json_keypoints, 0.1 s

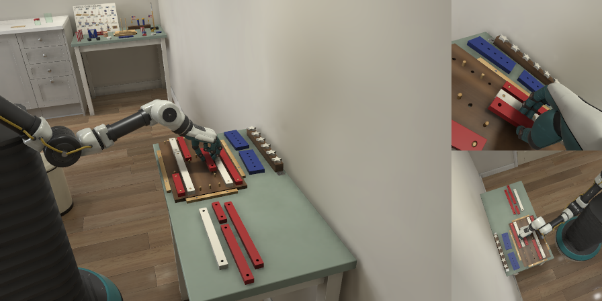R 632 -259 42, 9 -2 -100, 96 -25 9, 17, tips 15 30 124, 24 62 125, 6 62 125, -10 43 56, -22 42 51. Base. Camera 151 -1215 663, 44 75 -49, 85 -52 -4
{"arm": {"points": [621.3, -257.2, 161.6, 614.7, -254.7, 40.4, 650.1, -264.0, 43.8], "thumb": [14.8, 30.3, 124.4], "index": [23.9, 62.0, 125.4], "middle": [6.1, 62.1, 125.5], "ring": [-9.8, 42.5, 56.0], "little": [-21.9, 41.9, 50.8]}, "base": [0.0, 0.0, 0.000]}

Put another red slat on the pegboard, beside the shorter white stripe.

{"arm": {"points": [620.7, -256.9, 157.4, 621.2, -256.3, 36.9, 642.3, -261.9, 39.0], "thumb": [16.8, 50.8, 117.8], "index": [21.7, 51.4, 121.5], "middle": [6.1, 52.7, 121.8], "ring": [-9.9, 42.7, 55.9], "little": [-21.4, 41.6, 51.0]}, "base": [0.0, -0.2, 0.000]}
